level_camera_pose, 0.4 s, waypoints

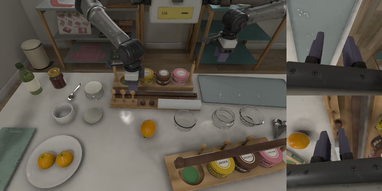R -46 512 528, 0 100 0, 6 0 100, 18. L 370 469 685, 0 100 0, 2 0 100, 38. Base. Camera 646, 0 74 68, 100 1 0
R489628382500600500506500600018 L592617421500600500502500600038 B500500500

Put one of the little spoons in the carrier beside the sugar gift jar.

R487639381500600500505500600018
